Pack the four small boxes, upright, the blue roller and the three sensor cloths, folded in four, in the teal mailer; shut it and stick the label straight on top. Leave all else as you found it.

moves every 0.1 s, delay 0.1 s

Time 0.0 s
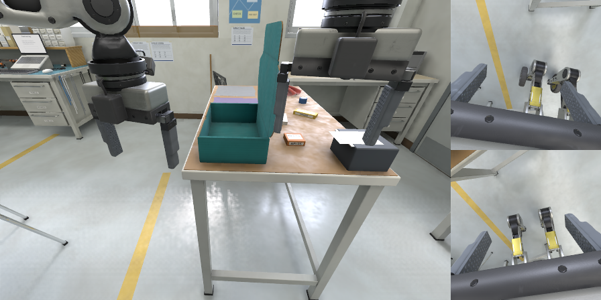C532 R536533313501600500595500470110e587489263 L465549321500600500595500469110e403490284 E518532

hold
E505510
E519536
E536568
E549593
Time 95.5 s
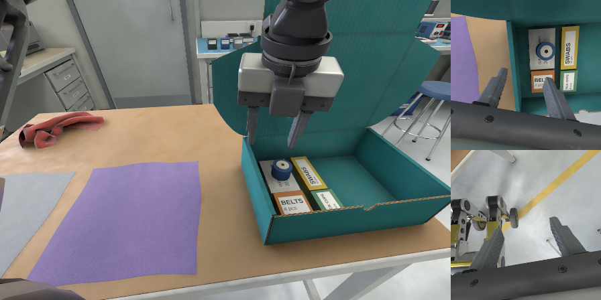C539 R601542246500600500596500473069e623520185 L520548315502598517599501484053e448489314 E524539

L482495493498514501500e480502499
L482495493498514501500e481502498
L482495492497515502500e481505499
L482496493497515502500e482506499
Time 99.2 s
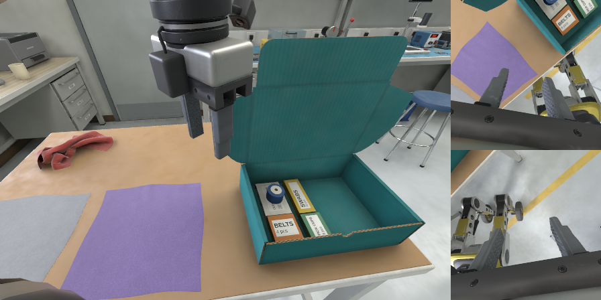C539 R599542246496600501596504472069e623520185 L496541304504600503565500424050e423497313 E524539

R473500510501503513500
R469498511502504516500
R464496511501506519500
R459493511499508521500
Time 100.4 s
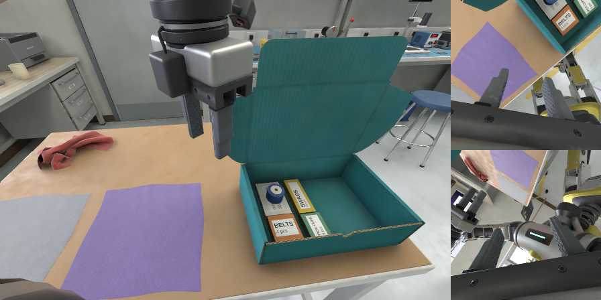C539 R550526263418555511534565432069e624513193 L496541304504600503565500424050e423497313 E524539

R483463537471523537500
R492468543467524537500
R502477549463525537500
R510488552459525537500
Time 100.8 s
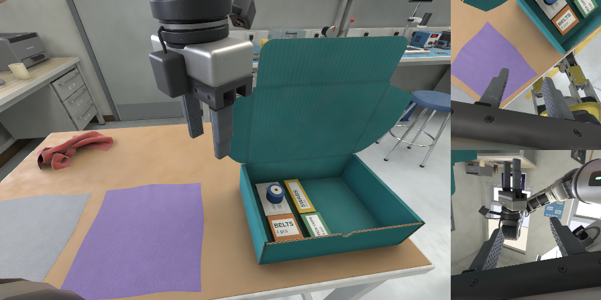C539 R540510278405514529477533408069e624512199 L496541304504600503565500424050e423497313 E524539

R516502553456525536500
R522516550455525535500
R526523544455525534500
R530523535457525532500
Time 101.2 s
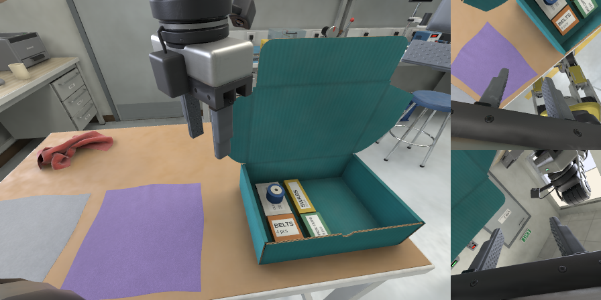C539 R546508303424495565447446435069e625512205 L496541304504600503565500424050e423497313 E524539

R532523526460525528500e498493501
R530525519464525523500e498495503
R527530512465525519500e499495505
R524532503467524516500e499495505
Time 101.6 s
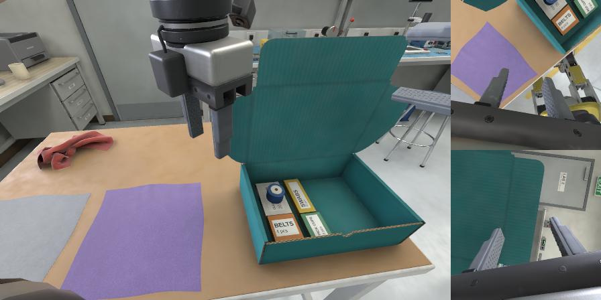C539 R557517314449512585465407491069e624510207 L496541305504600503565500424050e423497313 E524539

R520533495469522513500e498495506
R516533488469520512500e498495507
R512532481470519510500e498495507
R509531475471518508500e498495507
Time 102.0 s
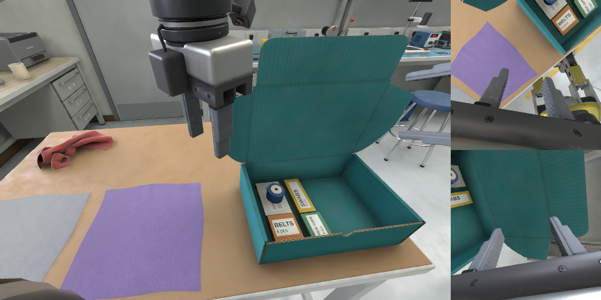C539 R568533314475550583498414552069e624508210 L496541304504600503565500424050e423497313 E524539

R507528471472517506500e498495507
R505524468473515504500e498495507
R504520466474514503500e498496506
R503515465475513502500e498496506
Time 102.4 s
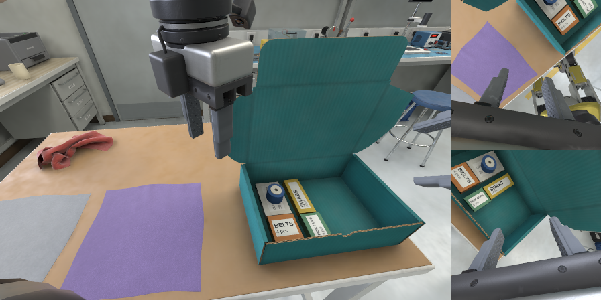C539 R571545302487579560523444580069e623506212 L496541304504600503565500424050e423497313 E524539

R502511465478511501500e498496505
R501508466480509500500e498496505
R501505468481508499500e498497505
R502503472483506498500e498497505
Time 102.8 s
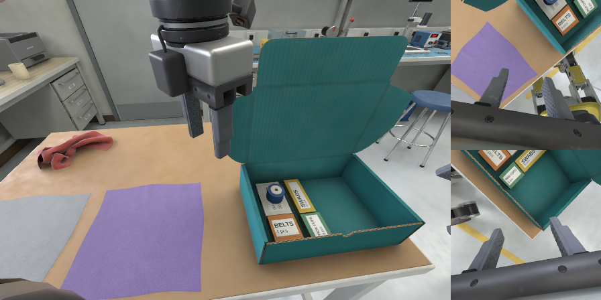C539 R572551288493594534538471588069e622505214 L496541304504600503565500424050e423497313 E524539

R502500475486505498500e499498504
R501499478488504498500e499498503
R501499482490503498500e499498503
R501499486492503498500e499499503
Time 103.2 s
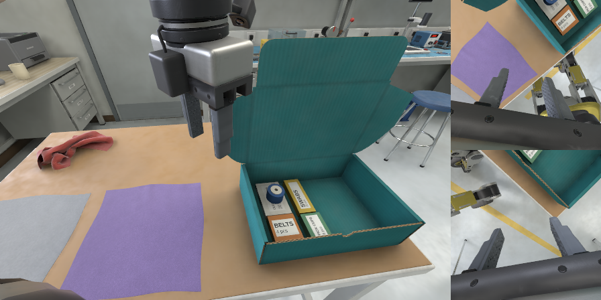C539 R573551275497599512546491588069e622504216 L496541304504600503565500424050e423497313 E524539

R501499490494502499500
R500499494496501500500
hold
hold
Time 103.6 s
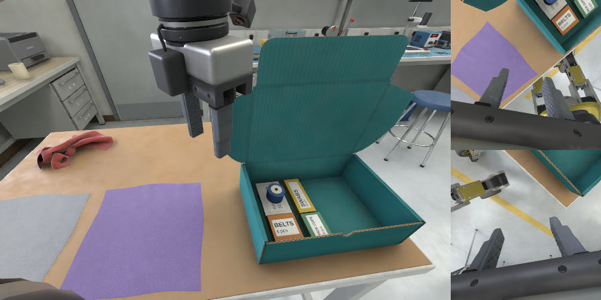C539 R573551270500600501549500587069e621503217 L496541304504600503565500424050e423497313 E524539

R500500500
B494500500
B480500500
B467500500
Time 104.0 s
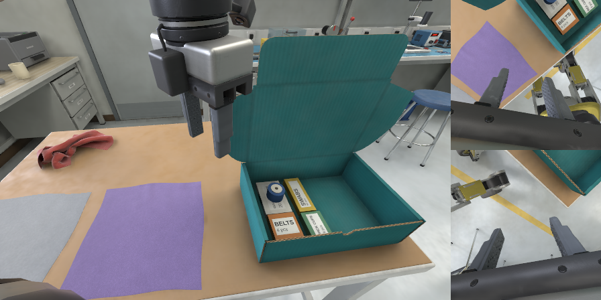C539 R573551269500600499549501587069e622503217 L496541304504600503565500424050e423497313 E524539

B464500500
B472500500
B486500499
B496500493
